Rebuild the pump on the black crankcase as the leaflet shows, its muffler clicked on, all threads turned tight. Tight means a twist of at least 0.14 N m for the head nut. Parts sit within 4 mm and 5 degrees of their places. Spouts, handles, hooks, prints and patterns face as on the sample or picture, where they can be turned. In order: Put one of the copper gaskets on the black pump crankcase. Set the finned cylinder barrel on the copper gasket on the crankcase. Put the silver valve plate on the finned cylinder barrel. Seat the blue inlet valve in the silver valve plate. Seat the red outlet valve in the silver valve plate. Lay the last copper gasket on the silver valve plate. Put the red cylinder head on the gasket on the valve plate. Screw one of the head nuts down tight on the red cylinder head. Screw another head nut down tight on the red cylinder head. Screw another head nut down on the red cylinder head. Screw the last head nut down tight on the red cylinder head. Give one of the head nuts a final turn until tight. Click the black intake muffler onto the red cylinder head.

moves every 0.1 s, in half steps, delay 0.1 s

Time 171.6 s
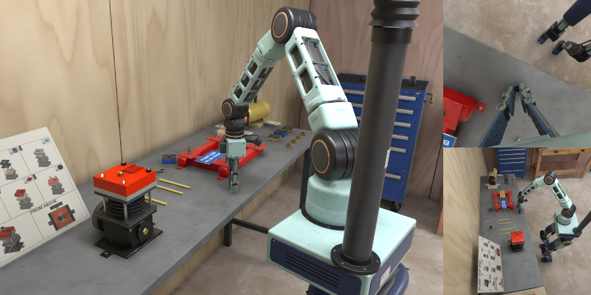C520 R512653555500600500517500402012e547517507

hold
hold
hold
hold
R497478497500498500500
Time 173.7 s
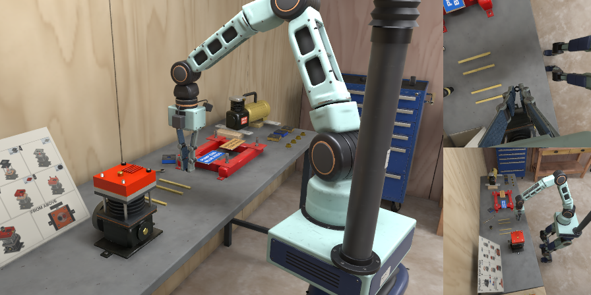C520 R475618518500600500588500452012e543502485

R445458448500464500500
R446458446500464500500
R445458445499464501500
R445460448499464501500
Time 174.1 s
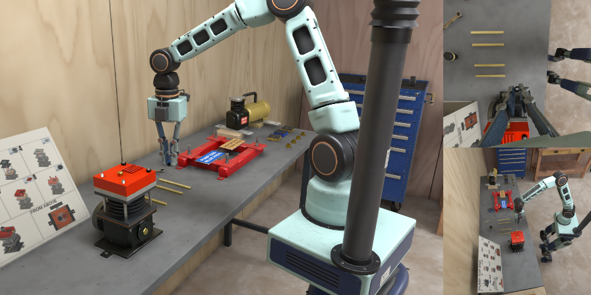C520 R463609507501600501597499478012e539502482

R446462449500464500500
R443468446500462500500
R441476443500462500500
R439488442500464500500
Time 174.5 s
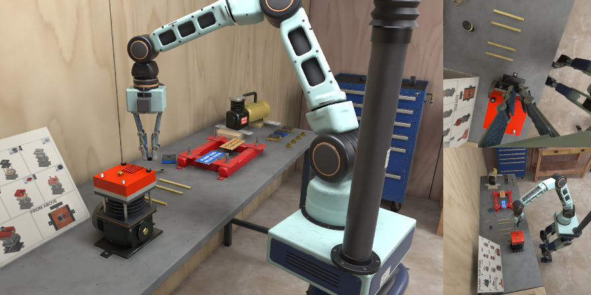C520 R451600495501600500600499505012e534504481

R438496440499464501500
R437500439499464501500
R441502443500464500500
R447502451500468500500
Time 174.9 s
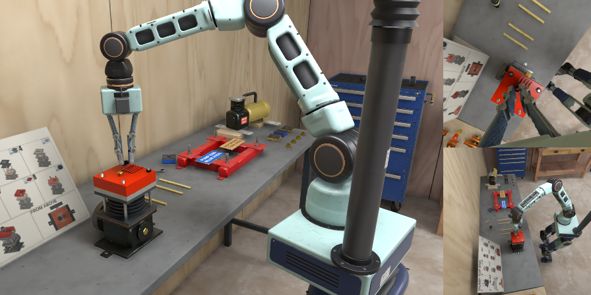C520 R438599482501600500595499532012e524509481

R457502458499474501500
R468502470499482501500
R480504481500490500500
R489504491500494500500
